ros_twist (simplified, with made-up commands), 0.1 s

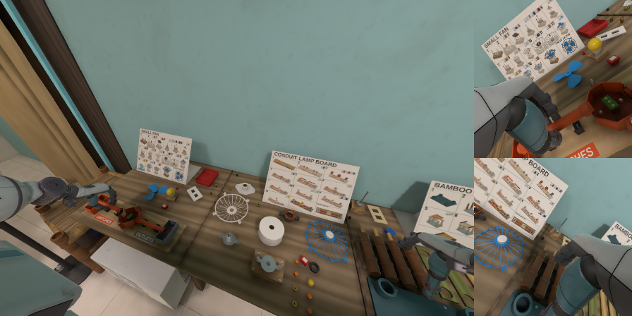R 494 -430 990, -7 0 -100, 100 0 -7, 119, tips 21 -14 152, 30 130 154, 6 130 154. L 378 821 882, 1 3 -100, -100 0 -1, 15, tips 21 -38 153, 34 -73 154, 9 -73 153. Base. Camera 122 29 1555, 76 27 -60, 34 -94 0

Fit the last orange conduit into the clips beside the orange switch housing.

right_twist: {linear: {x: 0.000, y: 0.000, z: 0.000}, angular: {x: 0.00, y: 0.00, z: 0.00}}
right_gripper: {position: 0.119}
right_thumb: {thumb_x: 0.000, thumb_y: 0.000, thumb_z: 0.000}
right_index: {index_x: 0.000, index_y: 0.000, index_z: 0.000}
right_middle: {middle_x: 0.000, middle_y: 0.000, middle_z: 0.000}
left_twist: {linear: {x: 0.004, y: -0.001, z: -0.012}, angular: {x: -0.05, y: 0.03, z: 0.00}}
left_gripper: {position: 0.001}
left_thumb: {thumb_x: 0.000, thumb_y: 0.000, thumb_z: 0.000}
left_index: {index_x: 0.000, index_y: 0.000, index_z: 0.000}
left_middle: {middle_x: 0.000, middle_y: 0.000, middle_z: 0.000}
cmd_vel: {linear: {x: 0.000, y: 0.000}, angular: {z: 0.00}}
